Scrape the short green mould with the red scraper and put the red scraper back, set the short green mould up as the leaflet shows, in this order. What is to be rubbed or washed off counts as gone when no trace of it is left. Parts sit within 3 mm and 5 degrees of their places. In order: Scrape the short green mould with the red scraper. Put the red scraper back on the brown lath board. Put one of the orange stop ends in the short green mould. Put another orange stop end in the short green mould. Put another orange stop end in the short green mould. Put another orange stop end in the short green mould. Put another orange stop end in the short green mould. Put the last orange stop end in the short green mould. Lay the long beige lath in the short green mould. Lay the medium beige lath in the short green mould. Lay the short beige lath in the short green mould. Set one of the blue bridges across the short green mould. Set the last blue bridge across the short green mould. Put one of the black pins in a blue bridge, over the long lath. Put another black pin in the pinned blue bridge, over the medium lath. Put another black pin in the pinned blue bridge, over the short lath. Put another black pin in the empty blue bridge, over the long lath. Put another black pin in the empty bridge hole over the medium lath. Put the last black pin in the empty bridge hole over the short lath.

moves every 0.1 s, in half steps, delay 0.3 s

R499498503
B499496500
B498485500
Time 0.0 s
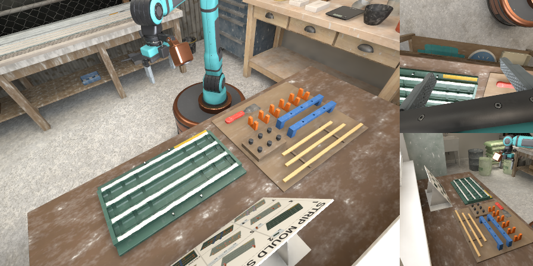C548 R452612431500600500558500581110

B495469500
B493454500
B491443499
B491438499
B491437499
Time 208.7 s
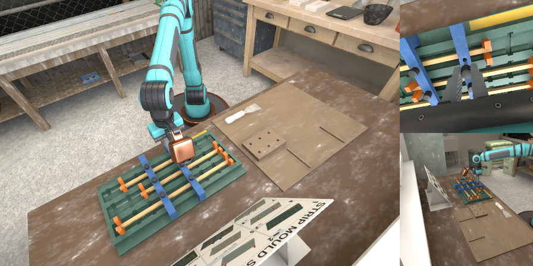C548 R461648367500600500584500555016

R498504501
R498514501
R498522501
R499528503
R499530503
R499532503
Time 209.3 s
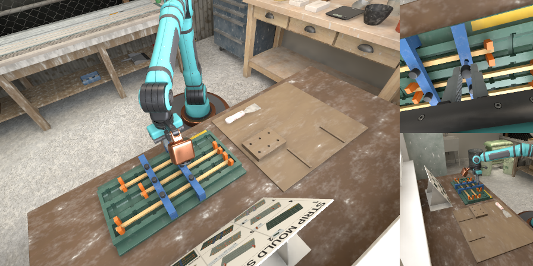C548 R460651366500600500583500555016

R501532502
R501528502
R499520503
hold
hold
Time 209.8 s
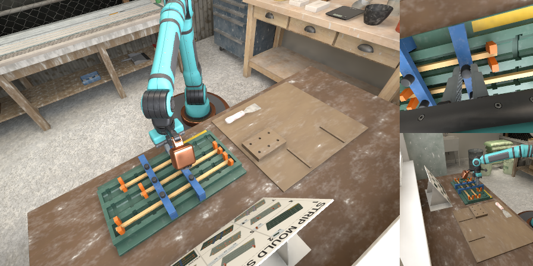C548 R460657366500600500583500555016

hold
R501500502500500500540
R501500502500500500540
R501500502500500500538
hold
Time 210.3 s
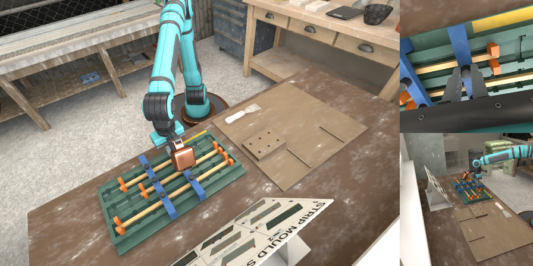C548 R460658367500600500583500555016

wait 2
R499480503
R499452503
R495416509
R487384522
R476370538
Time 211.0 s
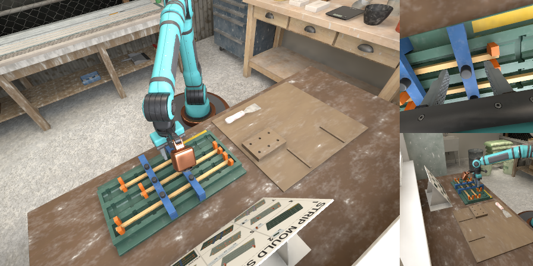C548 R461658366500600500583500555060

R465368557
R459384564
R461402563
R470430549
R480458532
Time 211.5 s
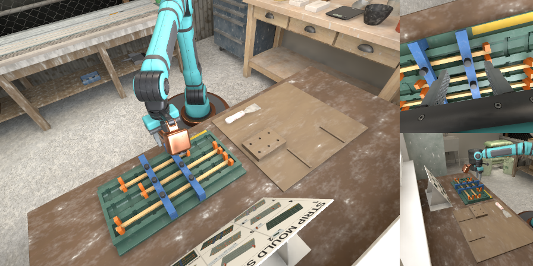C548 R458639371500600500583500555060

hold
hold
hold
hold
hold
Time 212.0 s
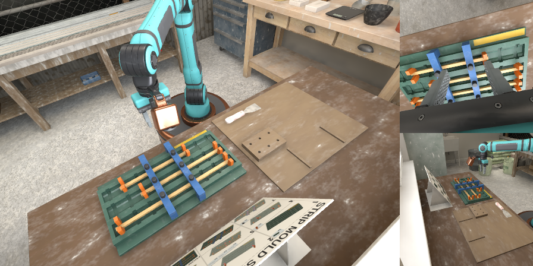C548 R452626379500600500583500555060

hold
hold
hold
hold
hold
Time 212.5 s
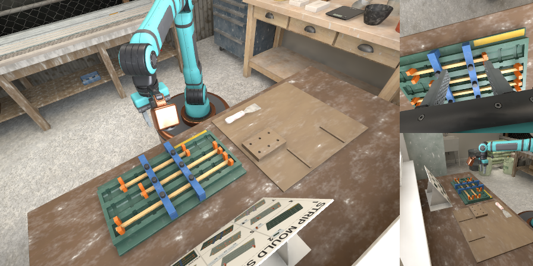C548 R452626379500600500583500555060

hold
hold
hold
hold
hold
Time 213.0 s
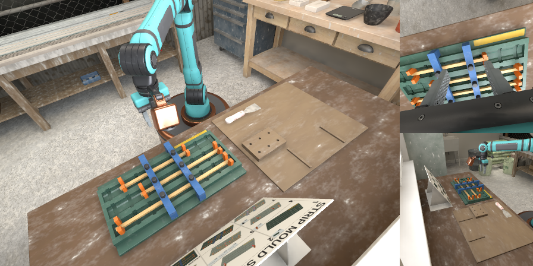C548 R452626379500600500583500555060

done
